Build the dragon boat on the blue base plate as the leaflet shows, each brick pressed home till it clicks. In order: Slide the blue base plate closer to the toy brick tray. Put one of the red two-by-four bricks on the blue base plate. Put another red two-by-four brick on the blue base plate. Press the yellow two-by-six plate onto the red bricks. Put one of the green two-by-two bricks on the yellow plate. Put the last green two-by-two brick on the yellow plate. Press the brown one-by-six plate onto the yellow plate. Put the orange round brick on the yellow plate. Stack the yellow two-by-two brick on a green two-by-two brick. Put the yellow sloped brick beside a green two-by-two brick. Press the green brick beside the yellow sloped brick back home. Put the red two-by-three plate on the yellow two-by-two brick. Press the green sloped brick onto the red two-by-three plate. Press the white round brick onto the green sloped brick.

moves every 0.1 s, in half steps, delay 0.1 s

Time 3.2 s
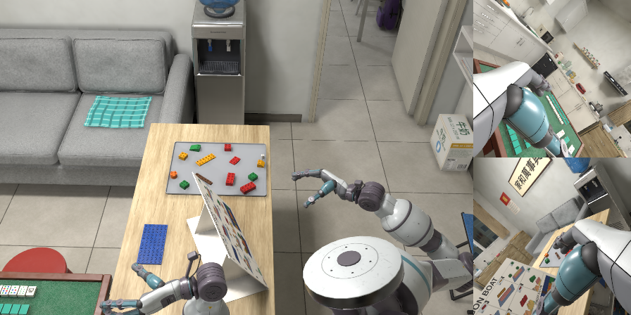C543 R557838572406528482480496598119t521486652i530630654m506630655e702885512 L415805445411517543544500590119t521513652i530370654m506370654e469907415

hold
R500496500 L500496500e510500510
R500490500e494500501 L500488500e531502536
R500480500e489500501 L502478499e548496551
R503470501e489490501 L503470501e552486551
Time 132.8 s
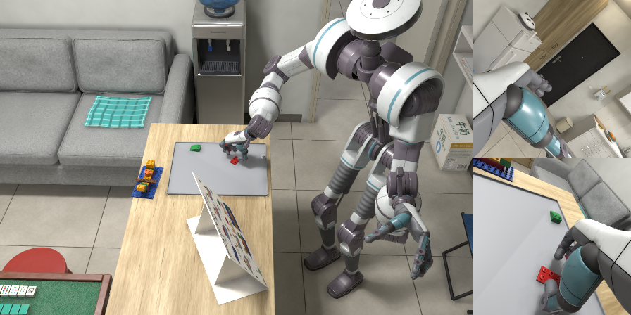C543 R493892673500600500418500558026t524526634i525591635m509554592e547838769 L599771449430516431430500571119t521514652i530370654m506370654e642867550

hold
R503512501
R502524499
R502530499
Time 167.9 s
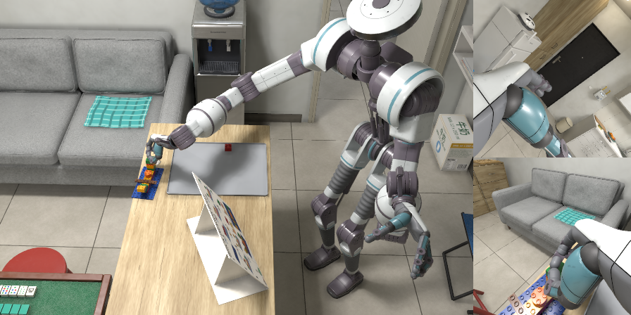C543 R400876652452586482463499593000t525546631i528566633m509556579e508834726 L599771449430516431430500571119t521514652i530370654m506370654e642867550

Rt499502502i499499502
R503500501t500498502i499506502m500500508
R509494504t500495501i499509500m499500503
R516488509501498497500t500491500i499512499
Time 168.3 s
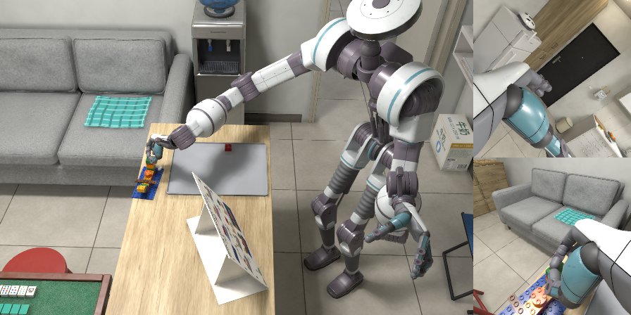C543 R401876652452586482463499593000t524545633i527569636m509555591e508834727 L599771449430516431430500571119t521514652i530370654m506370654e642867550

R530496518502490492500t500490501i499511500e504486541
R541512526506480486500t500493500
R546526530507474483500
R542530527507474483500
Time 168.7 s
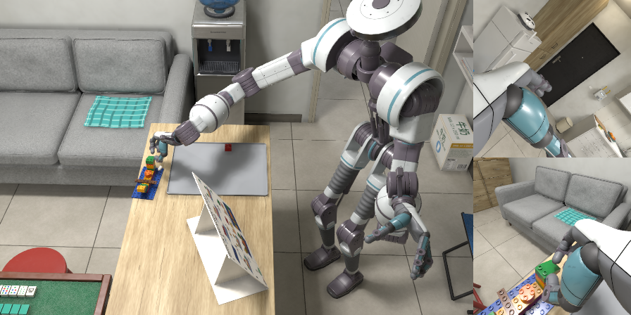C543 R408876656461590480454500589012t524535633i526581635m508554592e510831738 L599771449430516431430500571119t521514652i530370654m506370654e642867550

R529544516508478485500
R512552505507482487500
R501550497505488493500e501502497
R493538495e500504491
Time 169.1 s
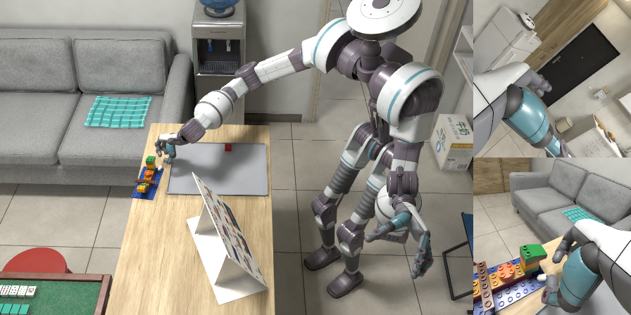C543 R413886659473594480441500580013t524534633i526582635m508554592e512830742 L599771449430516431430500571119t521514652i530370654m506370654e642867550

R495520496e500506491
R500508500e501502497
hold
hold
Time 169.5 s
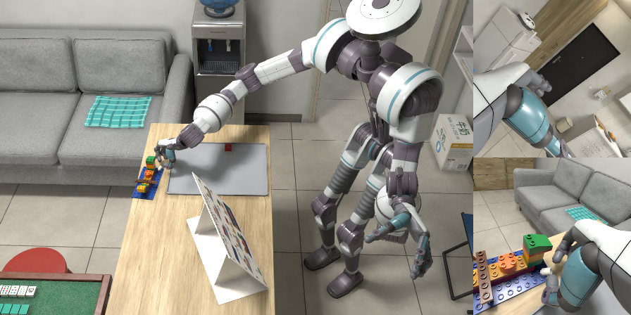C543 R413890659473594480440500580013t524534633i526582635m508554592e512831741 L599771449430516431430500571119t521514652i530370654m506370654e642867550

R493510504500490500500
R484518504500480500500
R483526502500478500500
R487532498500480500500
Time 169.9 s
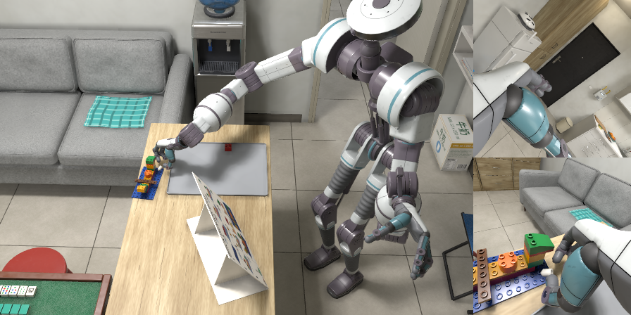C543 R411893659475594478433500574013t524534633i526582635m508554592e513830743 L599771449430516431430500571119t521514652i530370654m506370654e642867550

R492528498500488500500
R494520497498496501500
R496512497
hold
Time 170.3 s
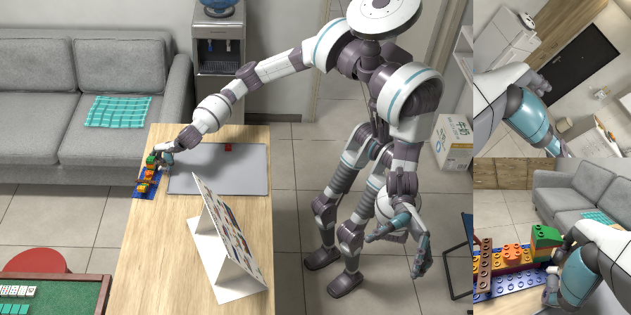C543 R409898658477594476427500569013t524534633i526582635m508554592e513831743 L599771449430516431430500571119t521514652i530370654m506370654e642867550

hold
Rt500502500i500498500
Rt500505500i500495500
Ri500495500
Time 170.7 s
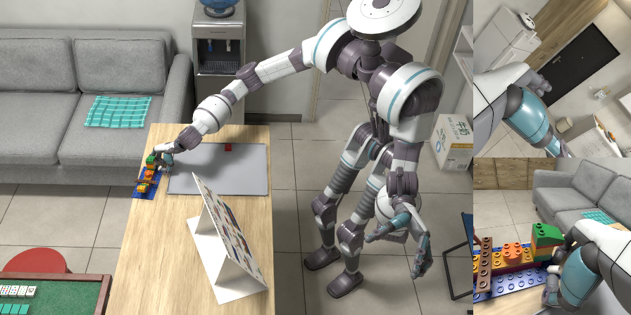C543 R409898658477594476427500569010t524536633i526580635m508554592e513831743 L599771449430516431430500571119t521514652i530370654m506370654e642867550

Ri501495500
Ri500500499
Rt500501500i500501500
Rt500498500i500499500
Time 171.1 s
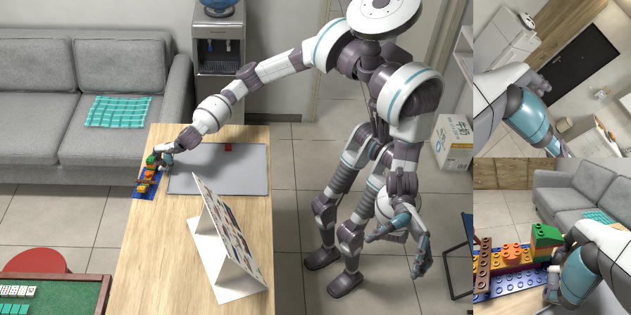C543 R409898658477594476427500569006t524539633i526578635m508554592e513831743 L599771449430516431430500571119t521514652i530370654m506370654e642867550

Rt500500499i500496499m500500499
Rt500503498i501493498m501500496
Rt500505498
Ri501496499m500500496
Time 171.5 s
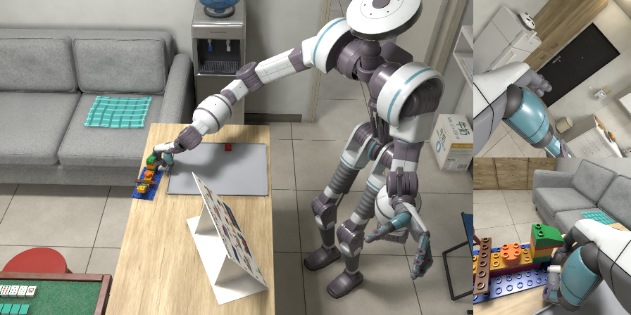C543 R409898658477594476427500569003t524540632i527573634m509554589e513831743 L599771449430516431430500571119t521514652i530370654m506370654e642867550

Ri500497499m500500496
Rm500500496
Rt501504499i501496499m500500496
Rm500500496
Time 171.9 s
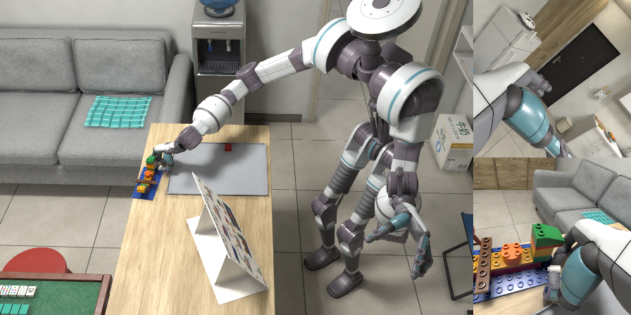C543 R409898658477594476427500569002t524541632i527572634m509554584e513831743 L599771449430516431430500571119t521514652i530370654m506370654e643867550

Rt501505499i501495499m500500496
Rm500500497
R500498500t500506498m500501497
R503492501
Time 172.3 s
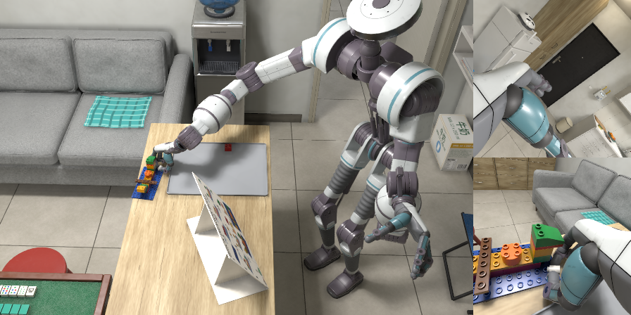C543 R409898658477594476427500569002t524541633i527572635m509554580e513831743 L599771449430516431430500571119t521514652i530370654m506370654e643867550

R505482504
R513472511500498500500
R522466516500494500500e502474538
R534470518498486501500e507466555
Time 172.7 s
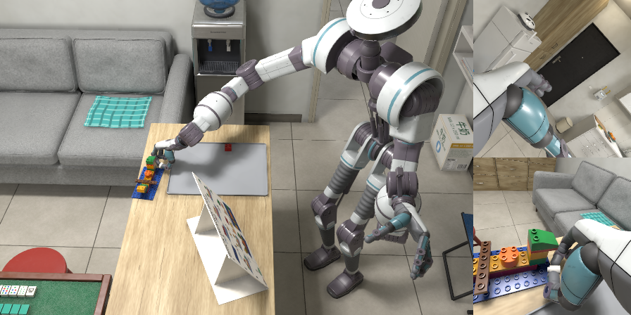C543 R412892660477594475426500567002t524541633i527572635m509555579e514827748 L599771449430516431430500571119t521514652i530370654m506370654e642867550

R544478519498478501500e516460568
R553486524497472499500
R556488524496468500500
R562496523494466501500
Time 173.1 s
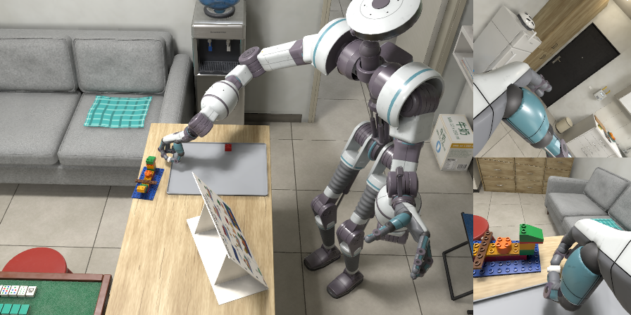C543 R423889665481593470414500552002t524541633i527572635m509555579e518818763 L599771449430516431430500571119t521514652i530370654m506370654e643867550

R564498522494464501500
R562500523494464501500
R561502524496466500500
R561506524495466498500e514422552
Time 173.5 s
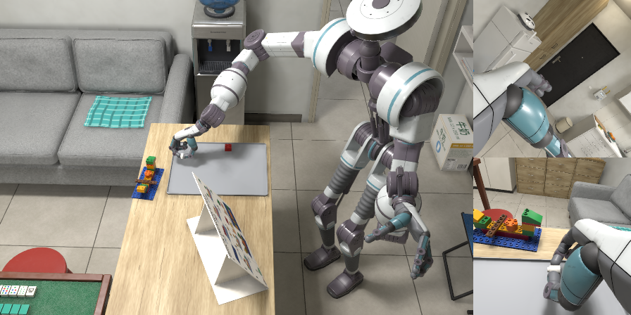C543 R437889669489592463404499528002t524541633i527572635m509555579e524804778 L599771449430516431430500571119t521514652i530370654m506370654e643867550

R560510523493466499500e512424544
R553518519495468498500
R543524518495472498500
R529534512495480498500
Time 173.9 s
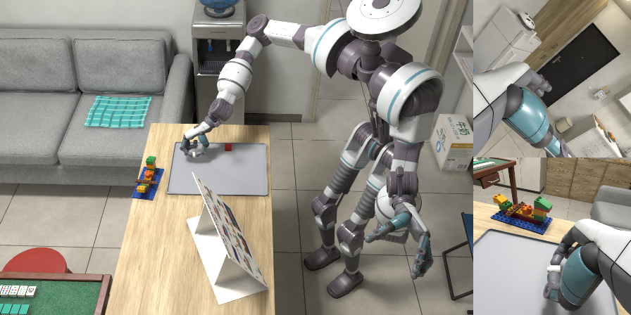C543 R449892673498591458400500505002t524541633i527572635m509555579e526791785 L599771449430516431430500571119t521514652i530370654m506370654e643867550

R518540508497488499500
R511536503
R503524501500498500500
R500514500
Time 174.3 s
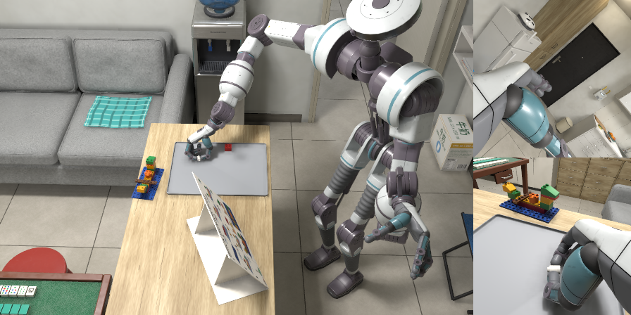C543 R452899674500590457400500499002t524541633i527572635m509555579e528794785 L599771449430516431430500571119t521514652i530370654m506370654e642867550

hold
Rt502505499i501494497m500501500
hold
Rt501504499i501496498
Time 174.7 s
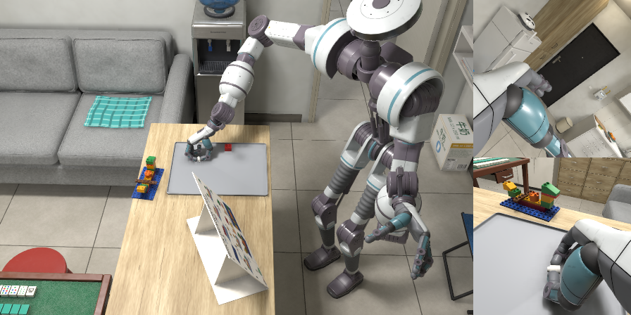C543 R452900674500590457400500499002t525541633i527572635m509556579e528794785 L599771449430516431430500571119t521514652i530370654m506370654e642867550

R500502500t500501500i500499500m500499500
Rt499500500i500501500
Rt499499500
Ri500501500
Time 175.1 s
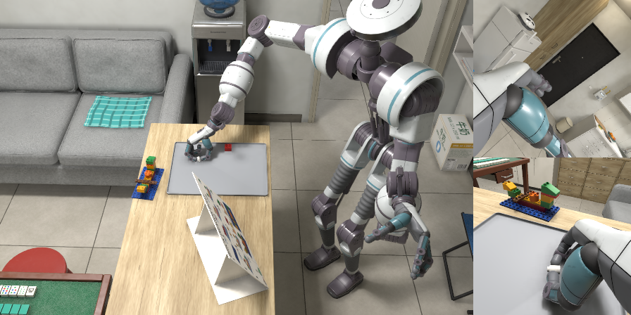C543 R452900674500590457400500499003t525541633i527574636m509555579e528794785 L599771449430516431430500571119t521514652i530370654m506370654e642867550

Rt500498500i500501500
Rt500496500i500503500
Rt500492500i499509499m500499504
Rt500490501i498511499m500500507
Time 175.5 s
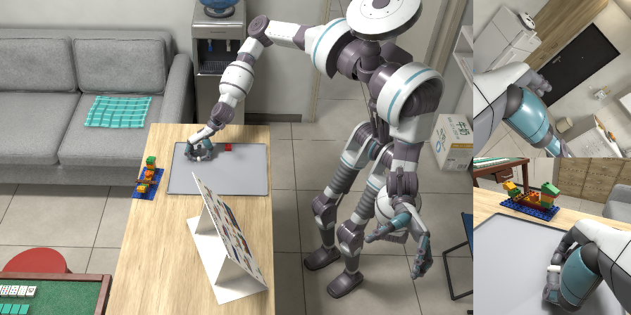C543 R452900674500590457400500499008t525537632i527577635m509555580e528794785 L599771449430516431430500571119t521514652i530370654m506370654e642867550

Rt500491502i498509500m500501509
Rt499494501i498505500m500500508
Rt499502501i499500501m500500507
Rt499502500i500498500
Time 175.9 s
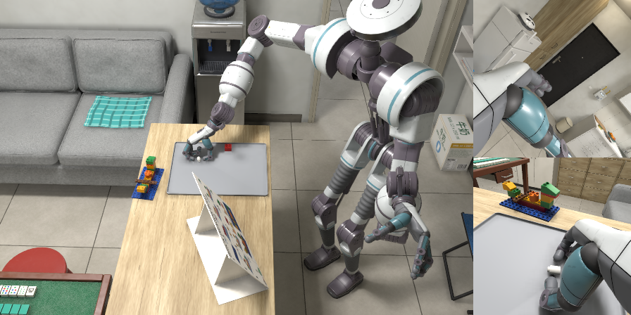C543 R452900674500590457400500499020t525530633i525585635m509554590e528794785 L599771449430516431430500571119t521514652i530370654m506370654e642867550

R500502500t500504499i501496499m500500499
Rt500505498i501494498m500500496
R499500498t500505499
R499486498m500500496
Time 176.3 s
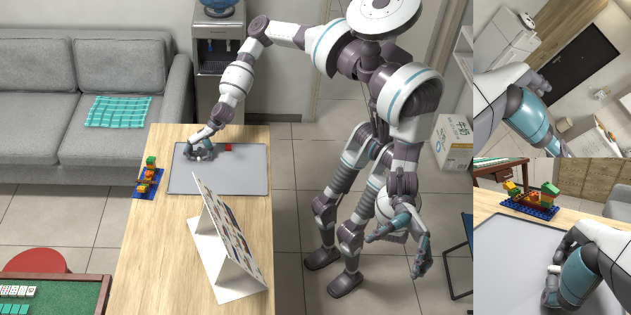C543 R452900674501591458400500499011t525535632i526579633m509555588e528794785 L599771449430516431430500571119t521514652i530370654m506370654e642867550

R499474498504500500500t500503500i500498500m500500496
R499476498516498500500t499498501i499503502m500500505
R500488496521496500500i499504502
Rt500497501
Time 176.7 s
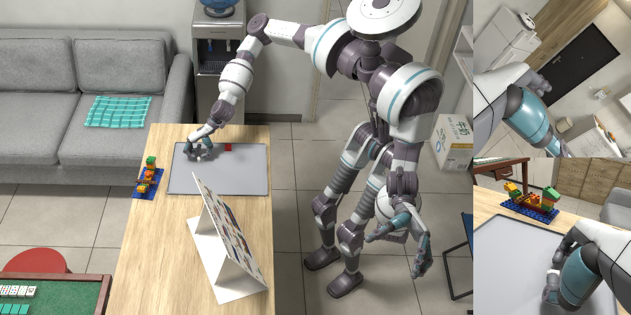C543 R452896674501593464400500498010t524536632i526580634m509554589e527792785 L599771449430516431430500571119t521514652i530370654m506370654e642867550

hold
R501500502
hold
R500500500503500501500
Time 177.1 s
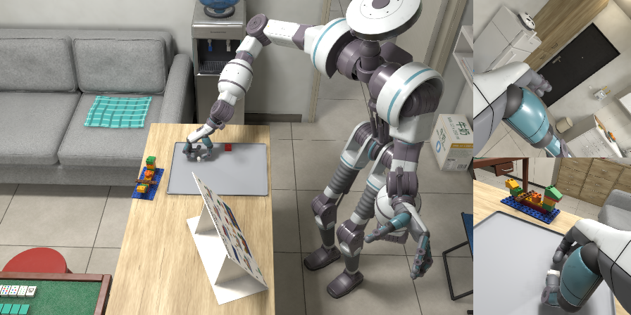C543 R452896674501594467400500498013t524535633i526582635m509555592e526792784 L599771449430516431430500571119t521514652i530370654m506370654e642867550

R500500500504498500500
R501496497512496501500
R500494496524496503500
R501494493533494503500
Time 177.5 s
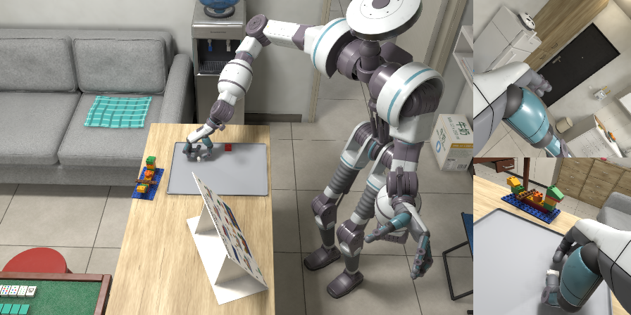C543 R452895674501597477400499496013t524535633i526582635m509555592e525794783 L599771449430516431430500571119t521514652i530370654m506370654e642867550

R501494493535494502500
R501492493535494502500
R502494492533494503500
R502494492533494503500
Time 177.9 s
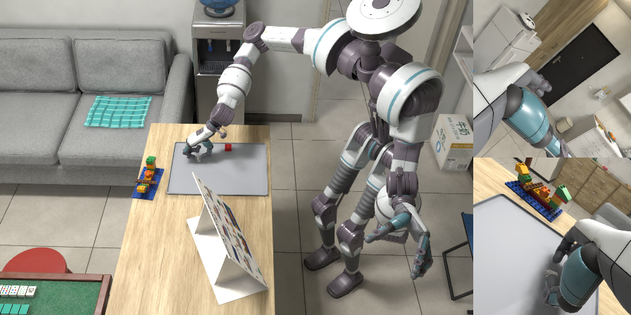C543 R452894674499600502400500491013t524535633i526582635m509555592e521801777 L599771449430516431430500571119t521514652i530370654m506370654e642867550

R502496492536494503500
R503496489536494503500
R503498489534494504500
R504498491534492504500
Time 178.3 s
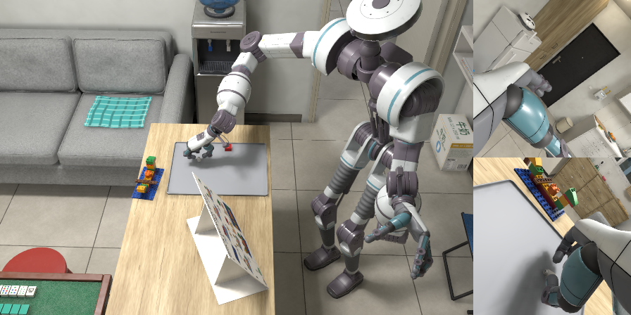C543 R453893673496596527401500486013t524535633i526582635m509555592e518810769 L599771449430516431430500571119t521514652i530370654m506370654e642867550

R505498493534492504500e479530457
R505502493535494506500e480530454
R504504491533494507500
R504504491533494507500
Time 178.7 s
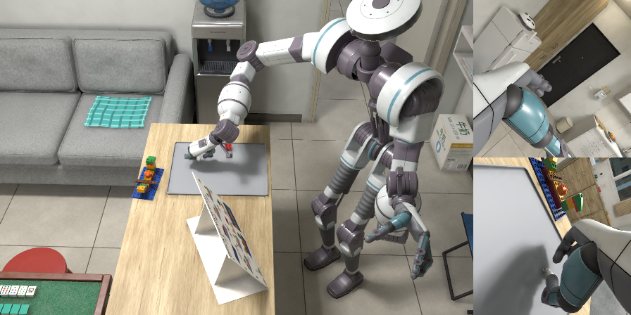C543 R453892672490586550402500481013t524535633i526582635m509555592e514816759 L599771449430516431430500571119t521514652i530370654m506370654e642867550

R505508493531494506500
R503508494525496505500
R503508496518498504500
R502506499511498503500
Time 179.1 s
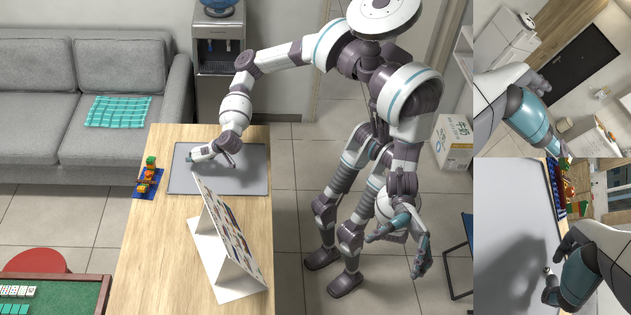C543 R454893672486576564402500478013t524535633i526582635m509555592e512821753 L599771449430516431430500571119t521514652i530370654m506370654e642867550

R499502498505498502500
hold
hold
R499502503
R493508508500504500500
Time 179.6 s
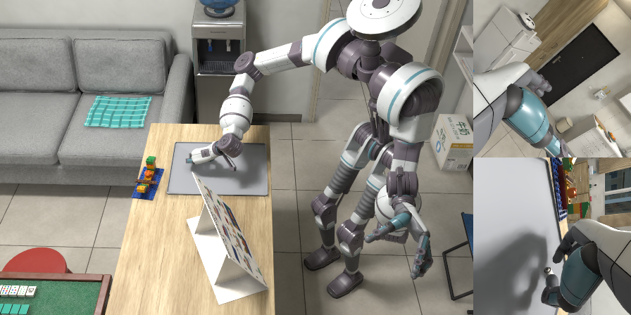C543 R454894672485573566403500478013t524535633i526582635m509555592e512822751 L599771449430516431430500571119t521514652i530370654m506370654e642867550

R487514514500508500500
R489518517499508498500
R492520520
R495516516500502500500
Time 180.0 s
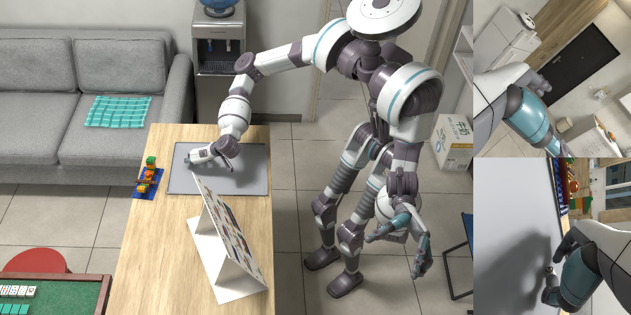C543 R452897675488573567402501482013t524535633i526582635m509555592e512823751 L599771449430516431430500571119t521514652i530370654m506370654e642867550

R498512513
hold
hold
Rt500503500i500498501
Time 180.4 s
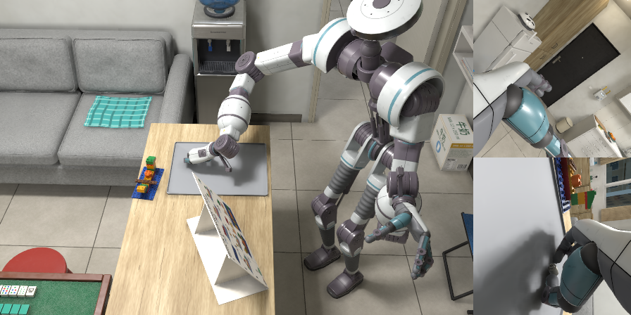C543 R451898676488573567401500483013t524535633i526582634m509555592e513823752 L600771449430516431430500571119t521514652i530370654m506370654e643867550

Rt500504500i500497501
Ri500497501
Rt500503500i500497501
Ri500496501
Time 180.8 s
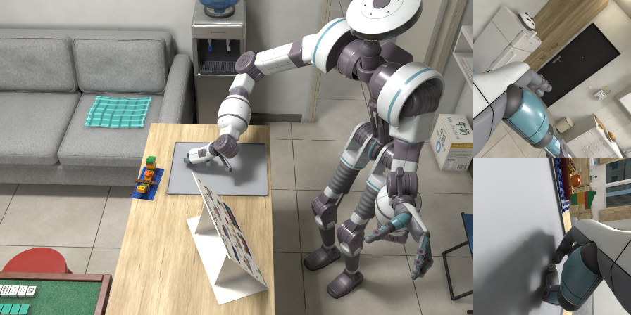C543 R451898676488574567401500483009t524538633i526580634m509555592e513823752 L599771449430516431430500571119t521514652i530370654m506370654e643867550

hold
Rt500502500i500496501
Rt500503500i500496501
hold
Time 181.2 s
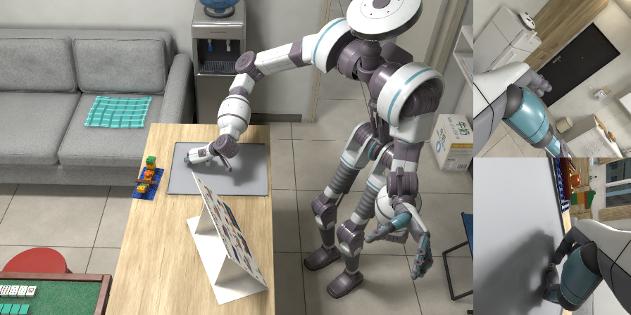C543 R451898677488574567401500483005t524540633i526577635m509555592e513823752 L599771449430516431430500571119t521514652i530370654m506370654e643867550

Rt500503500i501496500
Rt500503500i501495500
Rt500498500i500500501
Rt500500499i500499500
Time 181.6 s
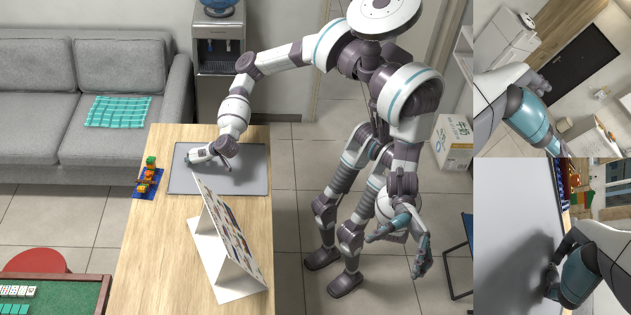C543 R451898677488574567401500483002t524543633i527575635m509555592e513823752 L599771449430516431430500571119t521514652i530370654m506370654e643867550

Rt500503498i500497499m500500496
Rt501505498i501495498
Rm500500496
Rm500500496
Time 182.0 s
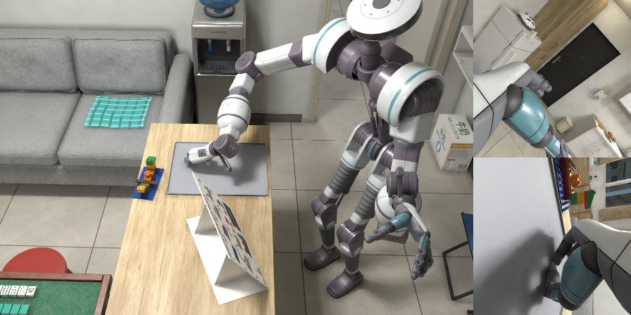C543 R451898677488573567401500483001t524543632i527575634m509555589e513823752 L599771449430516431430500571119t521514652i530370654m506370654e642867550

Rm500500496
Rm500500496
Rt500503499m500500496
Rm500500496
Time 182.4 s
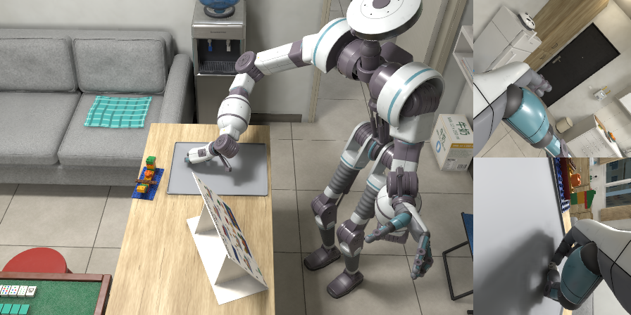C543 R451898677488573567401500483001t524543632i527575634m509555584e513823752 L599771449430516431430500571119t521514652i530370654m506370654e642867550

hold
R504502500m500501497
R504496500
R501488502500500500500
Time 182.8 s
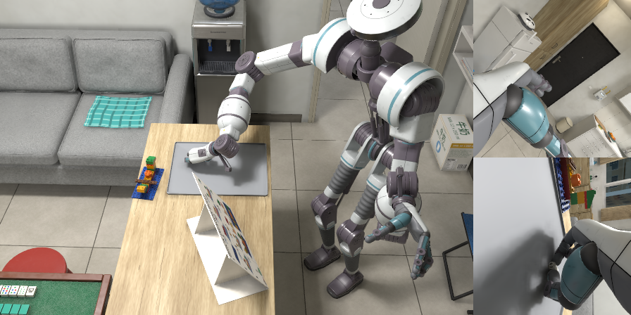C543 R451898677489573567401500483001t524543632i527574634m509555580e513823752 L599771449430516431430500571119t521514652i530370654m506370654e643867550

R498486501496500500500
R500492500487500498500t500501500i500498500e499482519
R503496501482500496500m500499502
R501496502478500496500m500499503
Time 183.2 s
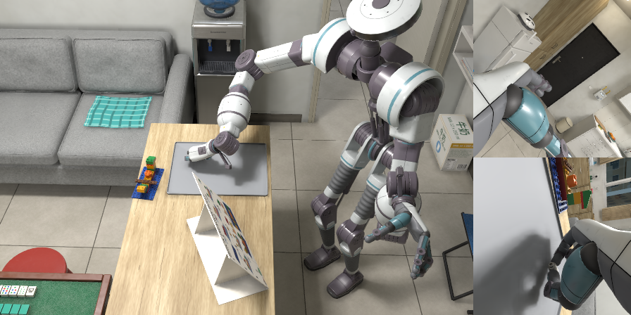C543 R451896677489578562401500483002t524543633i527574635m509556579e513819756 L599771449430516431430500571119t521514652i530370654m506370654e642867550

R499498503472500495500m500499503
R498498505468500495500t500502499i500497499m500500502
R500498504465500494500
R499496503465500494500t501503499i501496499m500501499
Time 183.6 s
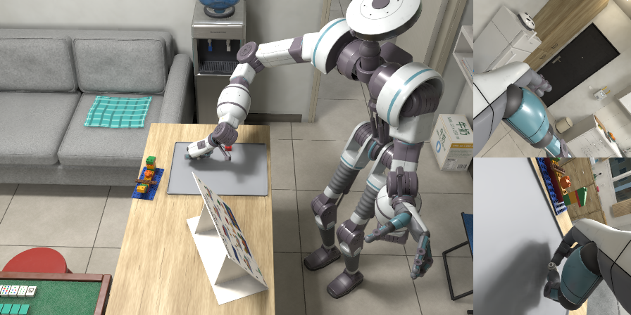C543 R451896677492589545402500483001t524543633i527574635m509555582e516813765 L599771449430516431430500571119t521514652i530370654m506370654e642867550

R500498504465500494500t501504498i501496498m500501498
R498500505465500494500t501505498i501495498m500501497
R498500505464500492500
R498500505462500493500
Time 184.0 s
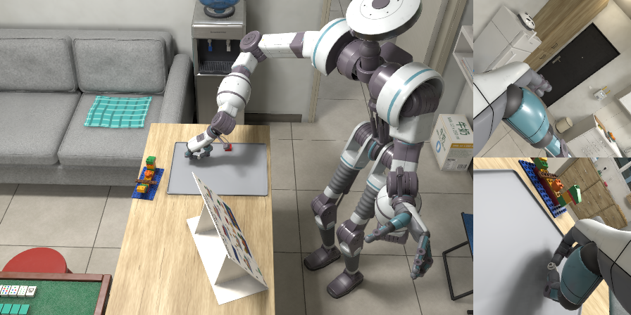C543 R451896676496598520402500483001t524543633i527573635m509556580e520804774 L599771449430516431430500571119t521514652i530370654m506370654e642867550

R498502505463500495500m500500499
R498504505465500494500
R498504505465500494500
R498504505465500494500
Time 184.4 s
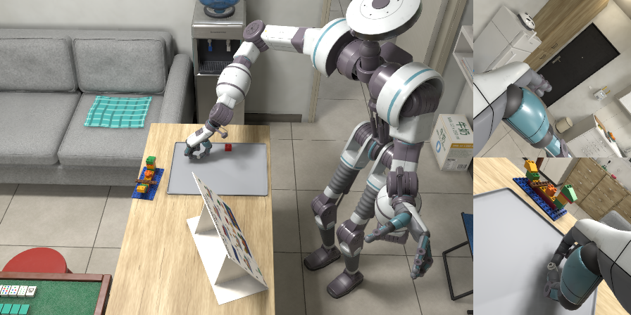C543 R451896676501600494402500483001t524543633i527573635m509556579e523795781 L599771449430516431430500571119t521514652i530370654m506370654e642867550

R498506505463500495500
R499506503462500493500
R500506504464502492500
R499506503465502494500
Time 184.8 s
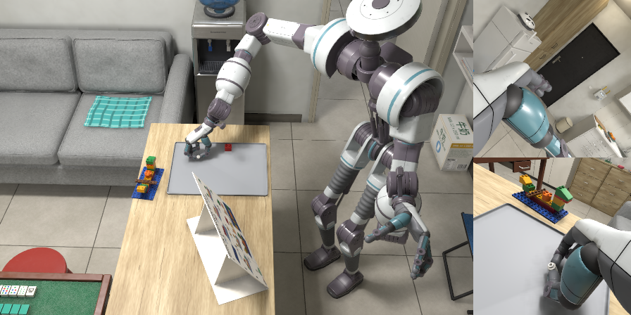C543 R451897675506594468402500482001t524543633i527573635m509556579e526789785 L599771449430516431430500571119t521514652i530370654m506370654e642867550

R499506503465500494500
R499506503465500494500
R499506503468500495500
R501506502470500495500
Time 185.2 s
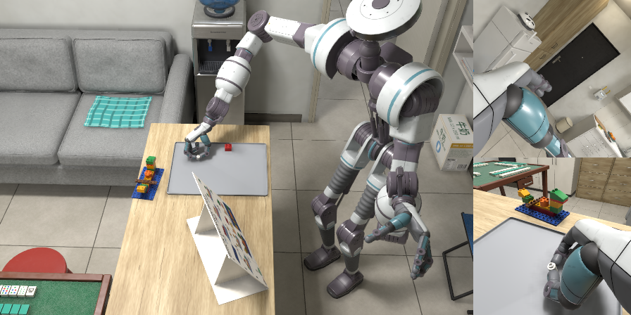C543 R451897675510583445401500483001t524543633i527573635m509556579e529791787 L599771449430516431430500571119t521514652i530370654m506370654e642867550

R500504500473500496500t500503499i500497498
R500506500478500496500t501504499i501496498
R500508500485500497500t501503499i501497498
R500512500492502498500t500502500i500498499m500499501
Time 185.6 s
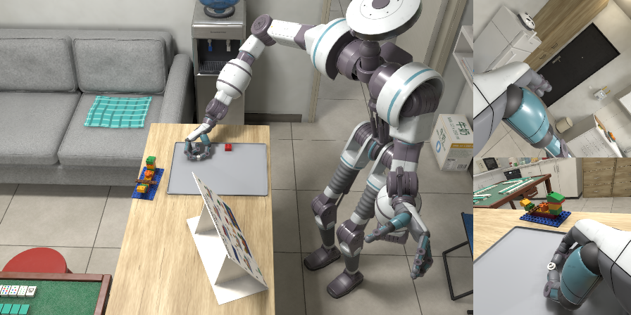C543 R451898674512571431402500482001t524543633i527573635m509556579e532796788 L599771449430516431430500571119t521514652i530370654m506370654e642867550

R500510500496502500500m500499503
Rt500502499m500499504
R500502500
hold
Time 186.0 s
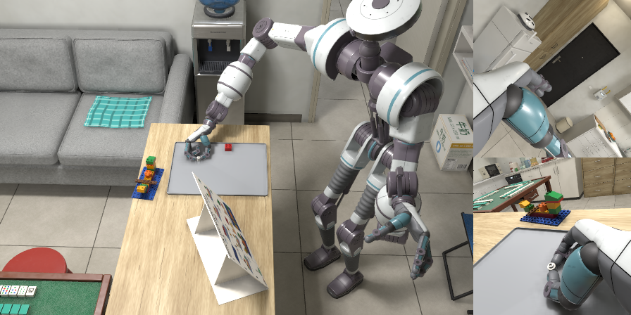C543 R451899674512569428401500483001t524543633i527574635m509555582e534799787 L599771449430516431430500571119t521514652i530370654m506370654e642867550

hold
hold
R500502500i500498499m500500501
Rt500501500i500499500m500500501
